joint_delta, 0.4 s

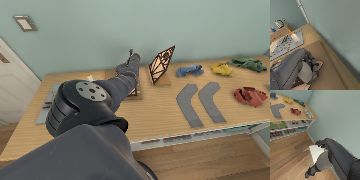R joints 70 122 -48 121 109 -69 6, 324 -487 408, 0 0 -100, 100 0 0, 96, tips 15 -12 123, 21 106 124, 4 106 125, -13 107 122, -28 104 102. L joints 48 28 53 29 -67 -80 116, 417 725 13, 6 24 -97, 89 -45 -5, 0, tips 17 -35 106, 19 -55 108, 7 -43 69, -10 -41 61, -21 -40 55. Torso joints 746. Base. Head 55 50. Camera 95 63 653, 37 52 -77, 82 -58 0

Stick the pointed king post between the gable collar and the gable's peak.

R500500501500500500501500 L500502500494500502504500t500499500i500501500m500500500r500500501l500500501 E499500
